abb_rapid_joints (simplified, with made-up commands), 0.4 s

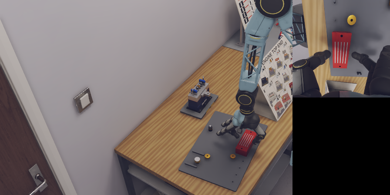R joints -12 33 1 141 -6 6 8, 445 82 58, -1 0 -100, 99 17 -1, 62, tips 0 -44 169, 30 123 159, 0 42 170, -30 125 157. Torso joints 557. Camera -174 1180 1424, 58 -50 -65, -73 -66 -14
MoveAbsJ [-11.5,33.4,0.7,141.3,-5.7,5.8,8.1], v10, fine, tool0;
g_MoveTo 62.4;
Set_thumb [0.0,-43.6,168.7];
Set_index [30.3,122.6,158.9];
Set_middle [0.0,42.0,170.2];
Set_ring [-30.3,124.8,156.9];
Set_torso [556.8];

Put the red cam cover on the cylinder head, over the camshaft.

MoveAbsJ [-12.3,37.1,0.1,140.7,-5.6,2.6,8.3], v80, fine, tool0;
g_MoveTo 62.1;
Set_thumb [0.0,-43.6,168.8];
Set_index [30.3,125.2,156.4];
Set_middle [0.0,41.6,170.1];
Set_ring [-30.3,124.8,157.0];
